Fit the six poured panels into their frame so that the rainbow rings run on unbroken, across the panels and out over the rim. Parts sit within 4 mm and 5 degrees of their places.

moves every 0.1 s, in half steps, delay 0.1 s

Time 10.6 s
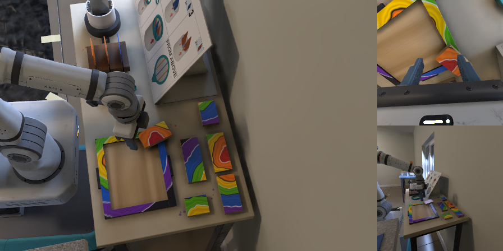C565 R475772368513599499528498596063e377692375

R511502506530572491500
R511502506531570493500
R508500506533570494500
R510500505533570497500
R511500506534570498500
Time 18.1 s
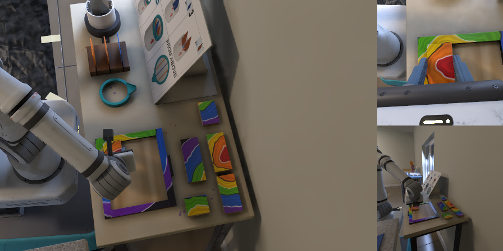C565 R457781361488579560598499521048e396691371

R499504501
hold
hold
R500500500
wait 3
R500500500500500500514
R500500500500500500508
hold
hold
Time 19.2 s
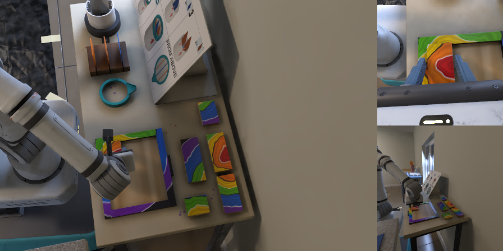C565 R457782361488579560598500521056e396691371

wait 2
R500498500
R500492500
R507478499
R521464497499500499506
R548460493497500494500
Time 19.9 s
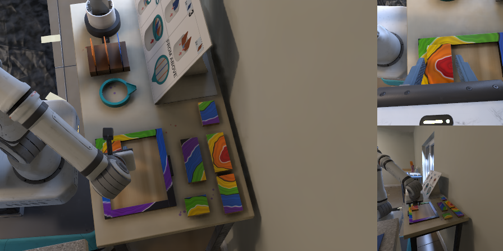C565 R458779360488579560598500521056e396691372

R573466487497500491500
R594480484
R605492481503500500500
R611500482506502503500
R611502482507502505500
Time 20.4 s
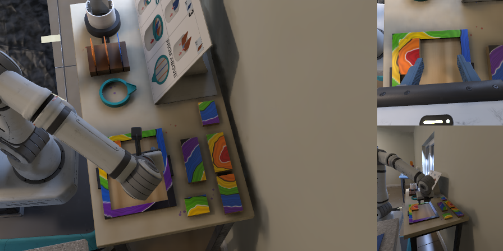C565 R479773357490580559598497521062e407692366

R611500482507504505500
R611502482507504505500
R603504481506504503500
R588508484506504503500
R563510488
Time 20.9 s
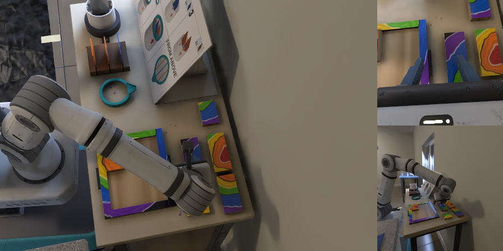C565 R506773351488576563598500518062e431701355

R537510493
R516506499
R506502500
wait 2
R499502501
R498506507
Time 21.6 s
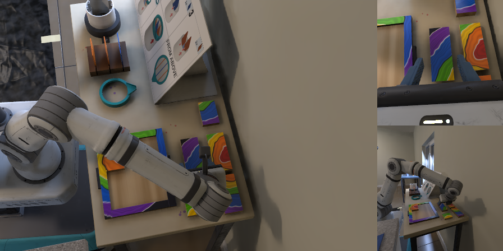C565 R513775350488576564598500517062e439705351

R498512518
R496516528
R496520534
R497522532
R496524523
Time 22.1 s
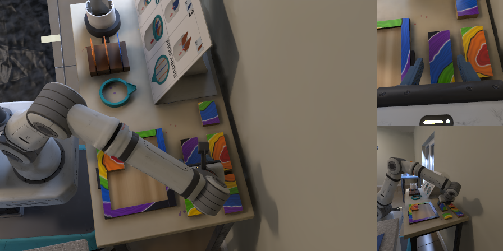C565 R513779355489576564598500517062e439704353

R498520513
R500514506
R501508501
hold
hold
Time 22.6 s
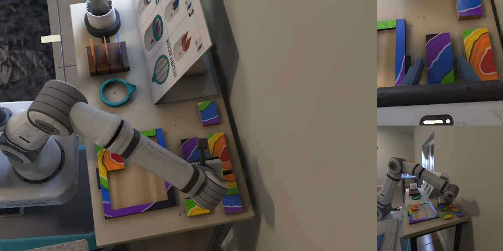C565 R512783359489576564598500517062e439704354

R499500501500498500476
hold
R500500500
hold
hold
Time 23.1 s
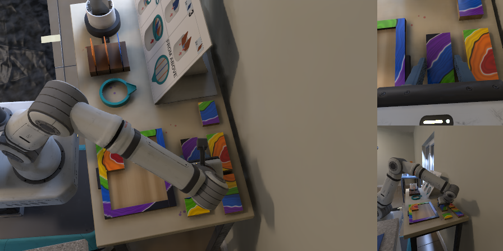C565 R512783359488576564598500518049e439705354

hold
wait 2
R500494500
R499484499500502500500
R499464499501504499500
R496446498502510496500
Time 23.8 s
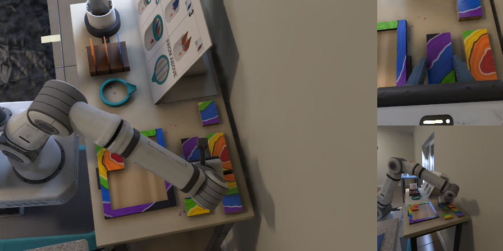C565 R512781358488576564598500517048e439704354

R494436497502524490500
R489438494503540483500
R486454491505558479500
R482472489505568476500
R481488488505574473500
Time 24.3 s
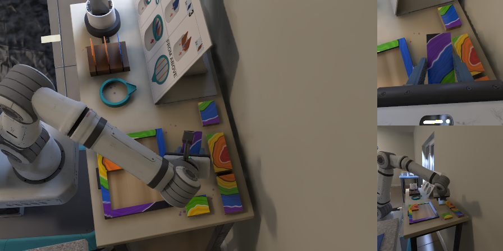C565 R510768357519573565598488485048e423697359

R481494488504576475500
R481498488507576478500
R479498486508576479500
R478500485511576482500
R478500485513576488500
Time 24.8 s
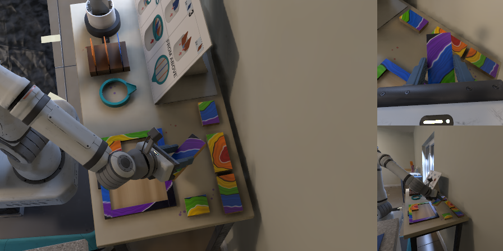C565 R505767354569561538564473428048e395691373

R478500485516574491500
R475498485519574491500
R472500485521574494500
R472500485523570498500
R482498487518552499500
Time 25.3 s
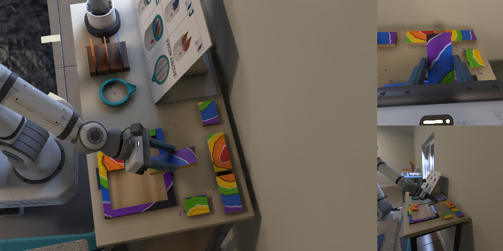C565 R499767351585553495504484401048e373693381

R488500492511532500500
R492504494508522500500
R493500495507520499500
R496496496507520496500
R496498496507518496500
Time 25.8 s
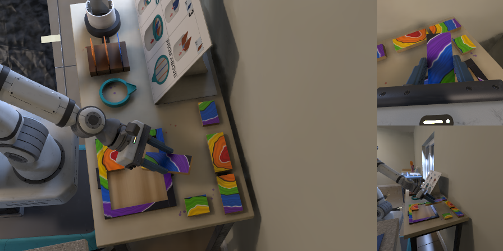C565 R496767349581554477477494403048e367694380

R493500495506520497500
R488500492511534498500
R481500488519554496500
R477500484524566502500
R475502485524570511500
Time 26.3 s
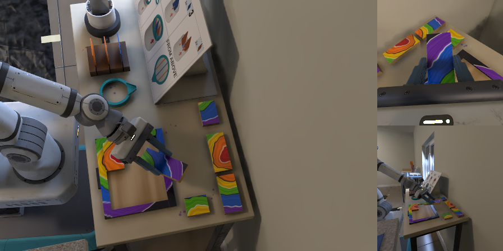C565 R493767346572555458447505415048e366694376

R476506486522572518500
R478512488518572522500
R482522489515568522500
R483530491513560520500
R489532494509546516500
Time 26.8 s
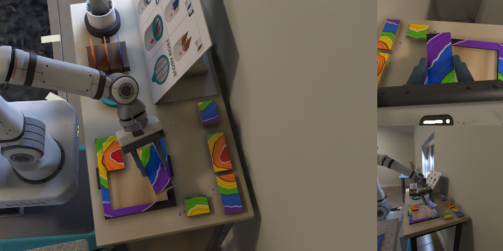C565 R487770343530571437408505462048e382691373

R493530495507530510500
R497524497503516506500
R500514497501506501500
hold
hold
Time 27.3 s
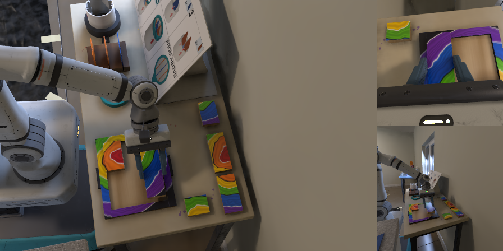C565 R486776342512576436402500481048e395691374

hold
R501504499
R503510497
R501514499
R501514499
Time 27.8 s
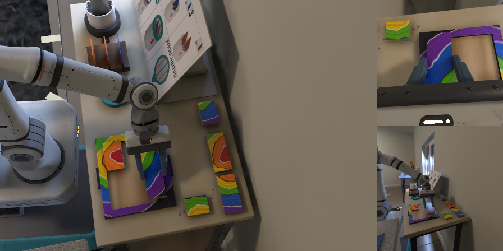C565 R486777342513576436402500481048e396691374

R500512500
R501512499
R500512500
R500510500499500501500
R503508497
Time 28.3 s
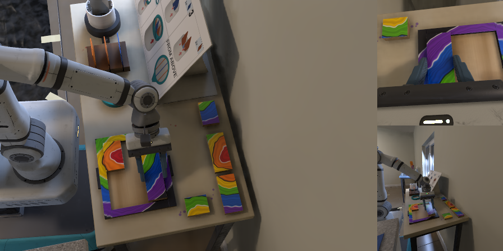C565 R486781342513575436402500481048e398691374

R507506496
R507506496
R503506500
R501504499
hold
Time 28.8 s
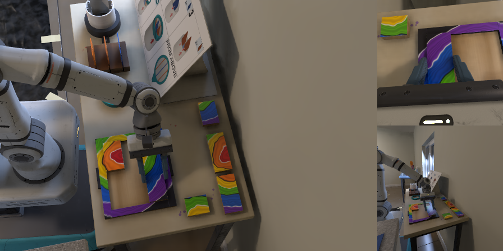C565 R487782341512575435402499480048e400691374

hold
R500500500500500500500
hold
hold
hold
R500500500500500500514
R500500500500500500508
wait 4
R501496499
R504490499
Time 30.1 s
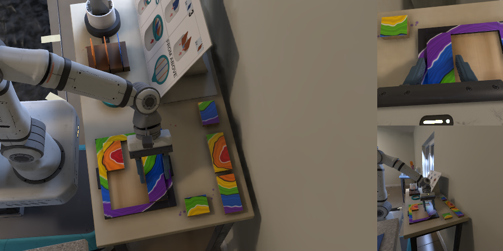C565 R487782341512575435402499480056e400691374

R511476498500500497500
R523464498
R550460495500500492500
R578466493499502490500
R601480491
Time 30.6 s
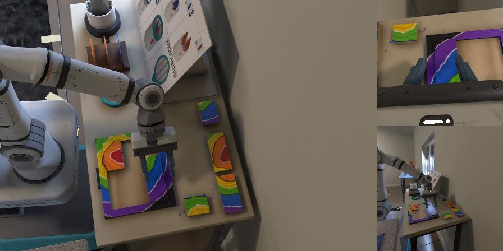C565 R492776341514575435402502480056e400691374

R612492492499500501500
R616500490498500504500
R616502490498500504500
R608504490
R595506491500498503500
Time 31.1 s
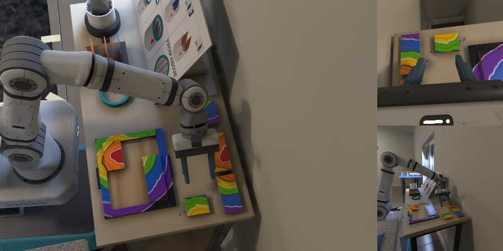C565 R520773338513574435402501481056e425696375

R565508494
R540508496
R517506498
hold
hold
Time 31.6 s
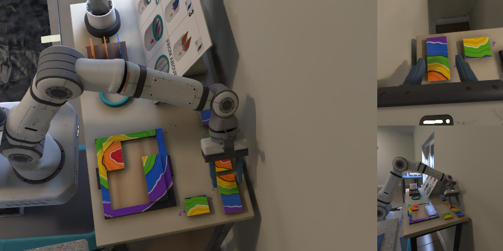C565 R535775336513575435402500481056e439702374

hold
hold
R500504497
R503508492
R508518482499500501500
R512524475
